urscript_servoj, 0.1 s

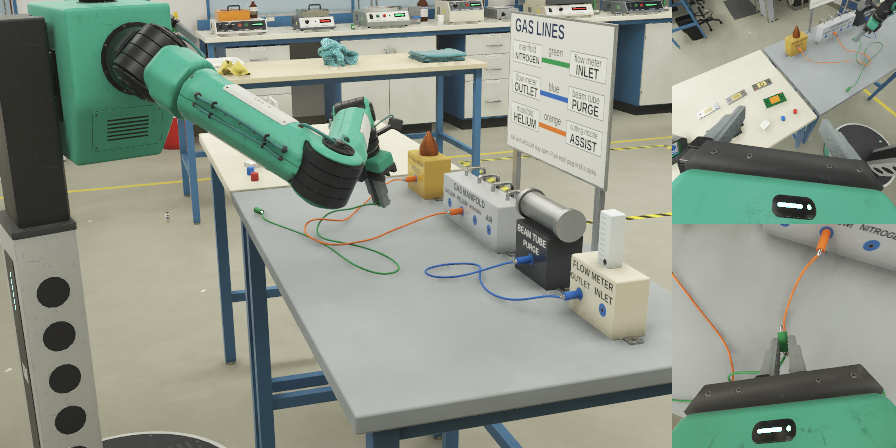R joints 43 56 -56 119 -129 79 43, 547 -266 83, 36 9 -93, 21 -98 -1, 12. L joints -21 61 60 115 111 -88 133, 417 515 364, 57 -57 -59, -79 -58 -20, 110. Torso joints 736. Base. Camera -436 -1774 602, 48 83 -30, 86 -51 -3
servoj([0.7583, 0.9853, -0.9856, 2.0818, -2.2481, 1.3701, 0.7553]) # right
rq_move(226) # right
servoj([-0.3696, 1.0648, 1.0422, 2.0002, 1.9348, -1.5382, 2.3198]) # left
rq_move(0) # left
set_torso([0.736])
set_base([0.000, 0.000, 0.0000])

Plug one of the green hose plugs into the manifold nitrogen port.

servoj([0.7566, 1.0141, -0.9731, 2.0265, -2.2628, 1.3684, 0.8617]) # right
rq_move(255) # right
servoj([-0.3692, 1.0659, 1.0426, 1.9999, 1.9352, -1.5385, 2.3208]) # left
